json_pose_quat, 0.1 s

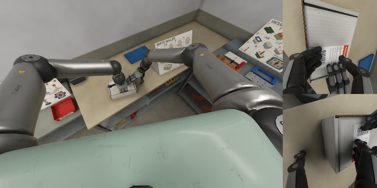R 617 -44 62, -5 44 -89, -11 89 45, 126, tips 0 -75 145, 23 73 147, 0 72 147, -23 72 147. L 572 64 105, 38 4 -92, 91 12 39, 44, tips 0 33 145, 23 -30 146, 0 -29 146, -23 -30 146. Base. Head -11 62. Camera 120 -11 770, 46 -9 -88, -18 -98 0
{"right": {"position": [0.617, -0.044, 0.062], "rotation": [0.012, 0.060, -0.971, -0.229], "gripper": 0.126, "thumb": [0.000, -0.075, 0.145], "index": [0.023, 0.073, 0.147], "middle": [0.000, 0.072, 0.147], "ring": [-0.023, 0.072, 0.147]}, "left": {"position": [0.572, 0.064, 0.105], "rotation": [0.133, 0.647, 0.737, 0.145], "gripper": 0.044, "thumb": [0.000, 0.033, 0.145], "index": [0.023, -0.030, 0.146], "middle": [0.000, -0.029, 0.146], "ring": [-0.023, -0.030, 0.146]}, "base": [0.000, 0.000, 0.000], "head": [-0.185, 1.080]}

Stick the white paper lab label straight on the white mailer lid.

{"right": {"position": [0.587, -0.050, 0.059], "rotation": [0.016, 0.063, -0.973, -0.222], "thumb": [0.000, -0.076, 0.144], "index": [0.023, 0.074, 0.147], "middle": [0.000, 0.070, 0.148], "ring": [-0.023, 0.065, 0.150]}, "left": {"position": [0.569, 0.064, 0.101], "rotation": [0.131, 0.647, 0.737, 0.145], "gripper": 0.052, "thumb": [0.000, 0.034, 0.145], "index": [0.023, -0.038, 0.147], "middle": [0.000, -0.037, 0.147], "ring": [-0.023, -0.036, 0.147]}}
